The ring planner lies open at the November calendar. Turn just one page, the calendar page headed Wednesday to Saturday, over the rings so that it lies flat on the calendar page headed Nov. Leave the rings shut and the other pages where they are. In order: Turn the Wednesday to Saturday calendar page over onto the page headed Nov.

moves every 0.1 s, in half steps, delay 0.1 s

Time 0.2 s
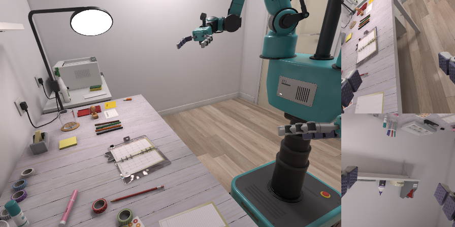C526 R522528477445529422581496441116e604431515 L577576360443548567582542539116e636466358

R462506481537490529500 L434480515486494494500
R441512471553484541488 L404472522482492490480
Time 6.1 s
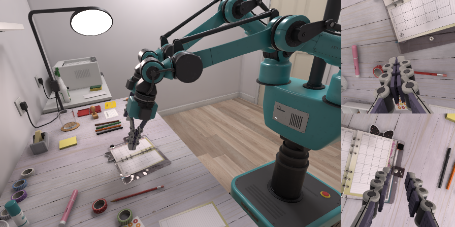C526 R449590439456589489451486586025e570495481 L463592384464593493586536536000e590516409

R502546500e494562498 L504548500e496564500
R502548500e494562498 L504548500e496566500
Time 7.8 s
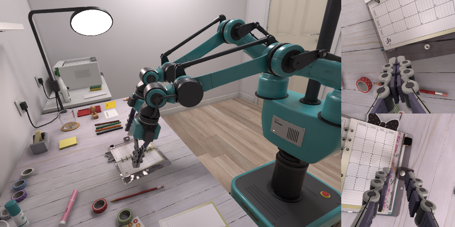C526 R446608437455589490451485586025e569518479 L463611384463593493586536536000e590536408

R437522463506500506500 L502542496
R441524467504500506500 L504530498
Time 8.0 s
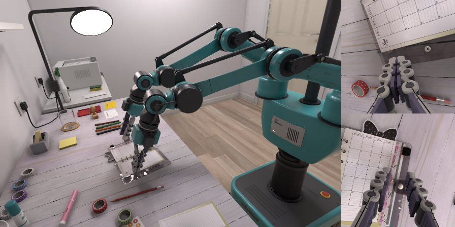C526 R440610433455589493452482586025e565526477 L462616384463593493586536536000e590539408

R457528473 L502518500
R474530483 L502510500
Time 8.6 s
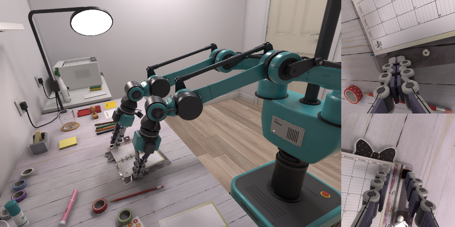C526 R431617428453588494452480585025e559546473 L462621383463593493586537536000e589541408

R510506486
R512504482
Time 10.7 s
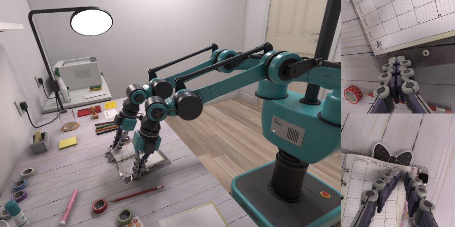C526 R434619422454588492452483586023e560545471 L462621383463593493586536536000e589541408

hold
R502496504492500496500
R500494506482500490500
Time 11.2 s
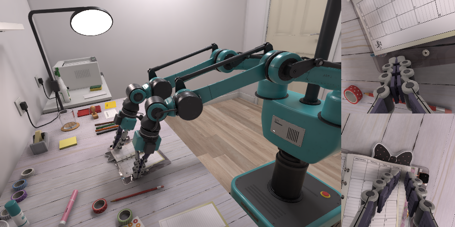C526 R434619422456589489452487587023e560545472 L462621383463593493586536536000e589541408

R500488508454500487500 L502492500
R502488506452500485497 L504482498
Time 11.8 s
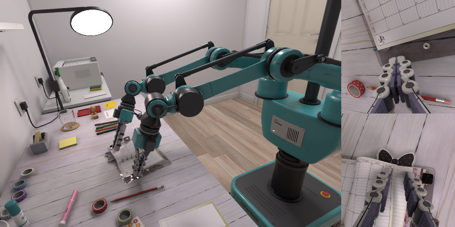C526 R434617424467583455453527584021e556544482 L463616381464593493586536536000e590537407

R500480508458504489500 L552418411500500500540
R502476506466504491496 L556426403500500500540
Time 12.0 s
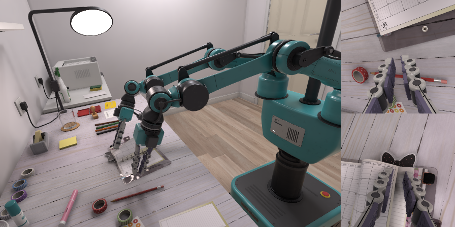C526 R434616424470577444455541580017e555546486 L467609375464593493586536536023e593532405

R502470502478502492500 L560436397500500500532
R506464494488500494496 L562442395500500500540
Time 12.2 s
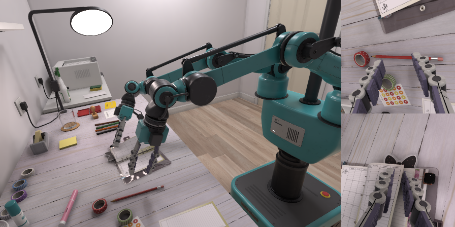C526 R434615425471571436458551575013e555546488 L471603367464593493586536536055e596526401

R510460484496500498500 L564450393500500500529
R516456476502500502497 L564456393500500502529
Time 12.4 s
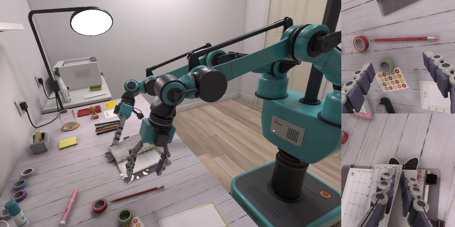C526 R434612425472569433459555573008e554546489 L476598358464593493586536536087e600522398

R521456466510500508500 L562462395
R523460462516500510506 L558468403
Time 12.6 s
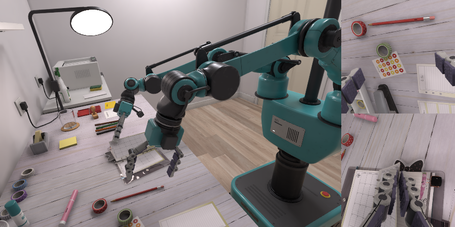C526 R435609423473569433459555573002e555543488 L481594349463593493586536536115e603519395

R519472468514500510500 L545476423
L533482445
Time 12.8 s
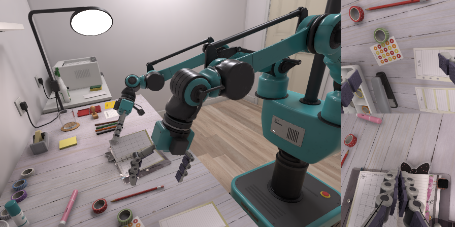C526 R437606420471571436458551575002e557538486 L486592340463593494586537536116e606517391

R504492496504500502497 L517488470
R502496502500500500500
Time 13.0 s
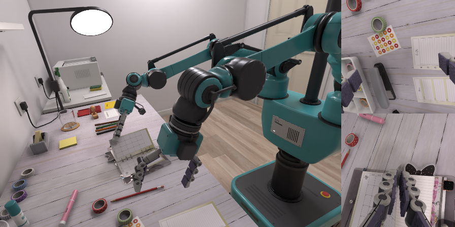C526 R438604418469572438457547577005e559535485 L490590335463593494586537536116e607516389

R502496502
R502496502500500500505
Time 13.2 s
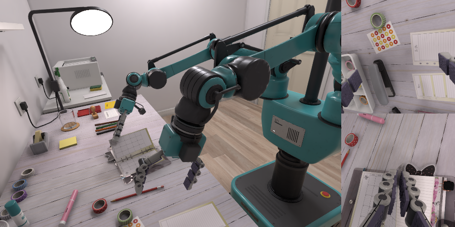C526 R438604418469572438457547577004e559535485 L490590333463593494586537536116e608516388

R502496500500500500506
hold
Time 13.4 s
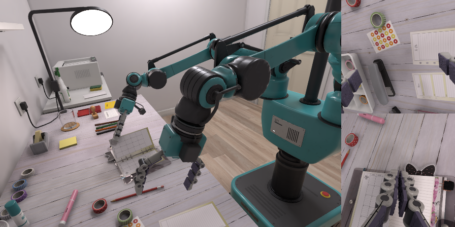C526 R438604418469572438457547577001e559535485 L490590333463593493586537536116e608516388

hold
hold
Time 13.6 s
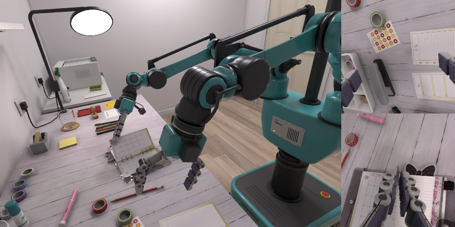C526 R438604417469572438457547577005e559535485 L490590333463593493586537536116e608516388

hold
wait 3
R514486482512500508500
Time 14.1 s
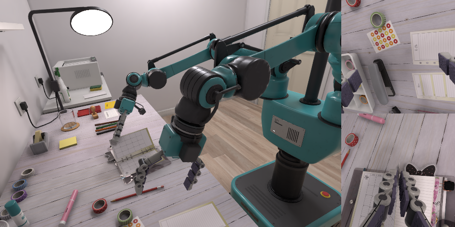C526 R438604417469572438457547577005e559535485 L490590333463593493586537536116e608516388

R523478464526500515500
R535474445536500521500
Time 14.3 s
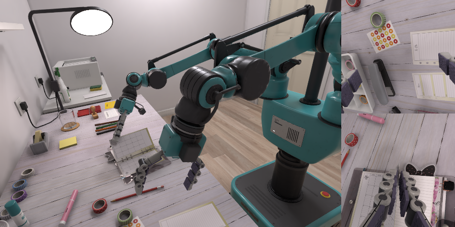C526 R438604417469573439456546577005e559534484 L490590333463593493586537536116e608516388

R539478439540500523500
R539488437542500525500
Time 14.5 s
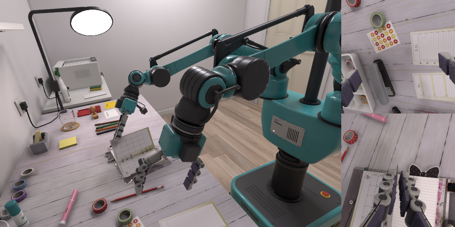C526 R441602413464577447454535581005e562529480 L490590333463593493586537536116e608516389

R537496437544500525500
R535504441544500525500
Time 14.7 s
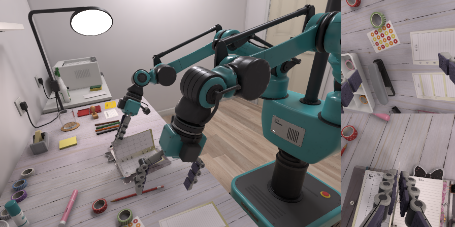C526 R444601407459580456452521585005e566525476 L490590333463593493586537536116e608516389

R533510445544502525500
R529516449545502525500
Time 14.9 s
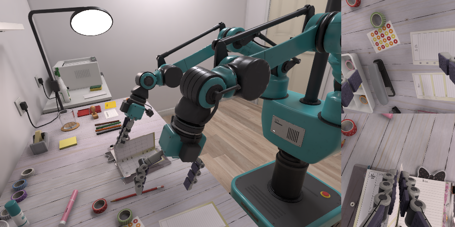C526 R447601402453582467451507587005e569524471 L490590333463593493586537536116e608516389

R527520453545500525500
R525524459545500525500
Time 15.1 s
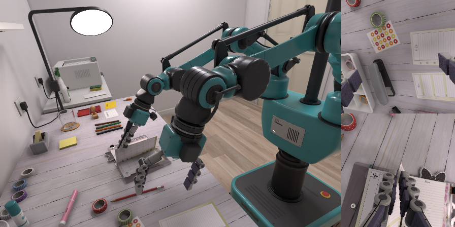C526 R449603398447582478451492587005e572524466 L490590333463593493586537536116e608516389

R523526466543500525500
R519526470543500525500
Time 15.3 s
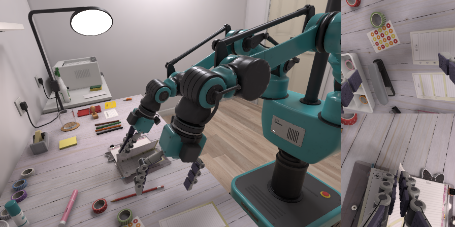C526 R451605394441580488452477585005e573527461 L490590333463593493586537536116e608516388

R517526472540500523500
R516524476536500521500
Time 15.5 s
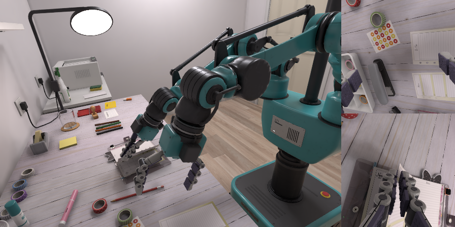C526 R453608391435576498454463581005e575530456 L490590333463593493586537536116e608516389

R514520482530502517500
R510512490520502512500
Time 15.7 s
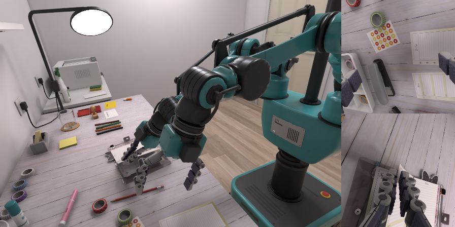C526 R454610388430571506457451576005e576535452 L490590333463593493586537536116e608516389

hold
hold
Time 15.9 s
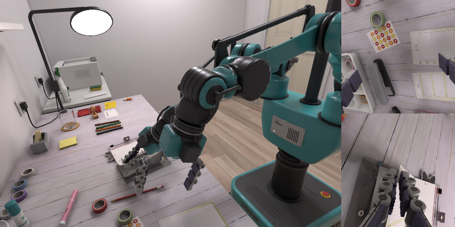C526 R455612387427568512459444572005e577539449 L490590333463593493586537536116e608516389

hold
hold
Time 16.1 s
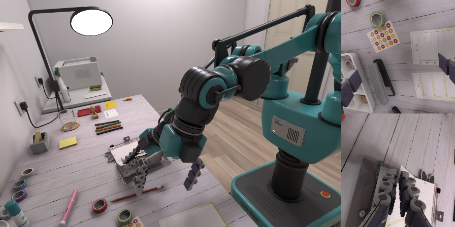C526 R455612387427567513460442571005e577540448 L490590333463593493586537536116e608516389

hold
hold
R500496504
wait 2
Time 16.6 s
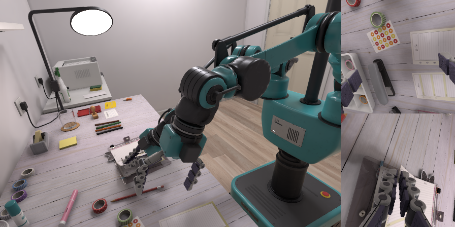C526 R455612387427567513460442571005e577540448 L490590333463593493586537536116e608516388

hold
hold
hold
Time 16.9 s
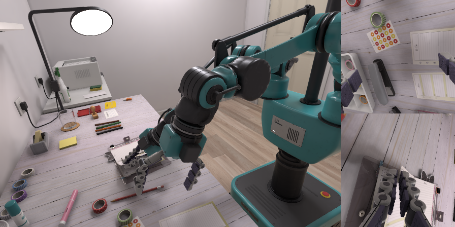C526 R455612387427567513460442571005e577540449 L490590333463593493586537536116e608516389

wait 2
R506506494502500500504
R512514486502500502513
R514512482
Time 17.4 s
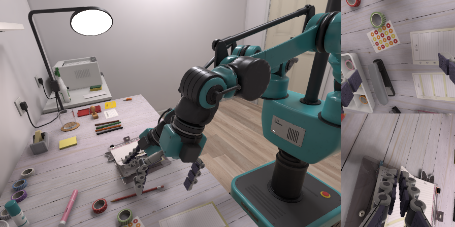C526 R455612387427567513460442571005e577541448 L490590333463593493586537536116e608516388

R514500484500500500533
R512472496492500496500
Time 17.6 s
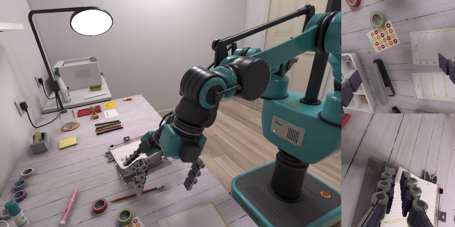C526 R456614385427566514460442571018e577543447 L490590333463593493586537536116e608516389

R510448508484500490530
R509426534478502484500
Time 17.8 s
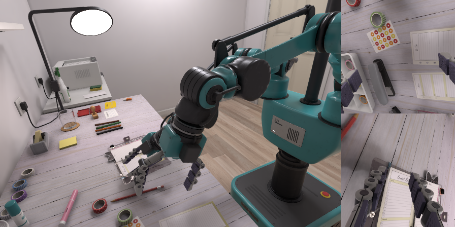C526 R457613383427567513460442571038e578542447 L490590333463593493586537536116e608516389

R509418560474502479540
R512422586473504475529
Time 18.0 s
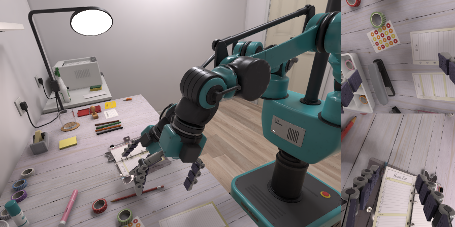C526 R458608385430570509458448575066e578535450 L490590333463593493586537536116e608516389

R512430604475504472539
R514446606477504474500
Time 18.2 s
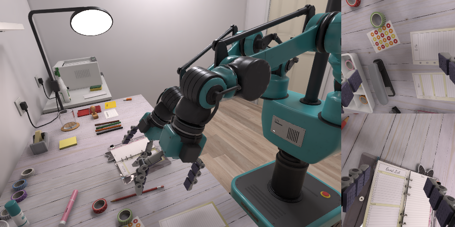C526 R459601392435576504456458579096e579524456 L490590333463593493586537536116e608516388

R514460598482504476500
R511476568
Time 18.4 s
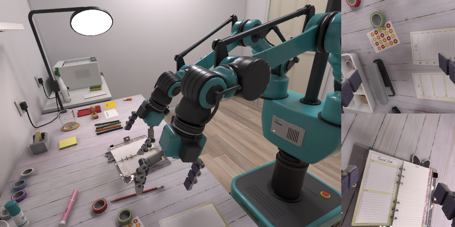C526 R460596401441581499453467582116e580516462 L490590333463593493586537536116e608516388

R507488536
hold
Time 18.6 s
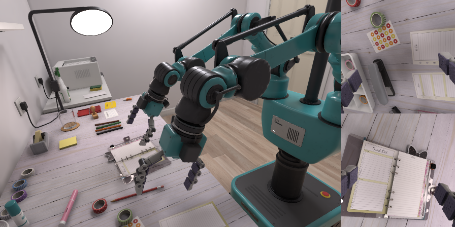C526 R461594408446584496453473584116e581511467 L490590333463593493586537536116e608516388

hold
L502496502
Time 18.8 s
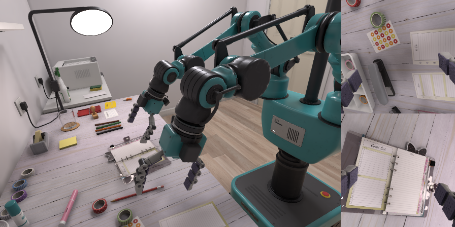C526 R461594409447585496452474584116e581510468 L490590333463593493586537536116e608516388

hold
hold
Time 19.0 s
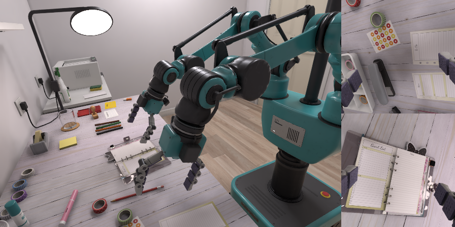C526 R461594409447585496452474584116e581510468 L490590333463593493586537536116e608516388

hold
hold
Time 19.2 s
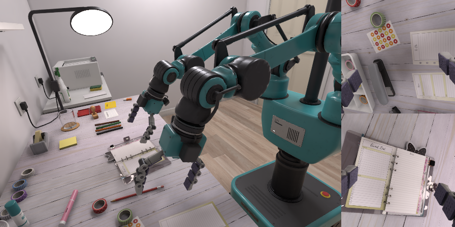C526 R461594409447585496453474584116e581510468 L490590333463593493586537536116e608516389

hold
hold
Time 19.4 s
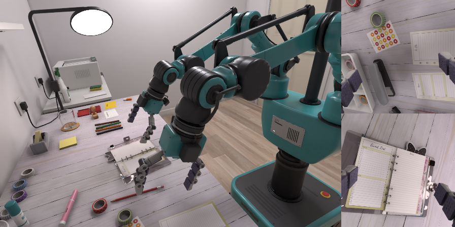C526 R461594409447585496453474584116e581510468 L490590333463593493586537536116e608516389

hold
hold
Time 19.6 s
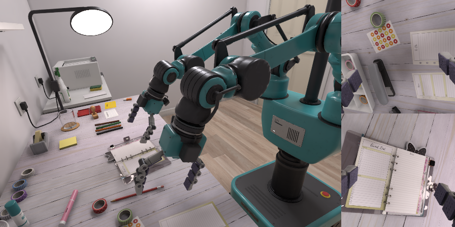C526 R461594409447585496453474584116e581510468 L490590333463593493586537536116e608516389

done
